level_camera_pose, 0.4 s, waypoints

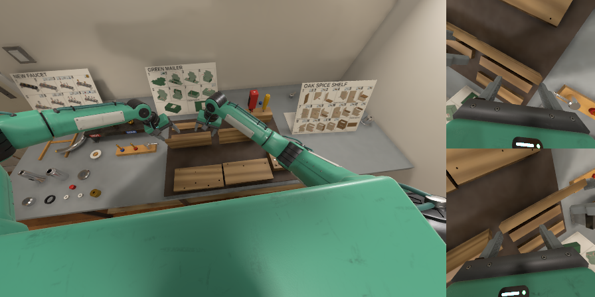R -96 619 488, -33 94 4, -94 -33 12, 81. L -273 620 466, 29 95 12, -88 32 -36, 81. Base. Head -9 58. Camera 762, 0 85 52, 100 0 0
R476655372467594504406467512081 L432655366529595512412532464081 B500500500 E500500

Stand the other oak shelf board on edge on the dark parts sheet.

R475655377466594504407465512080 L432655372531594513413533464080
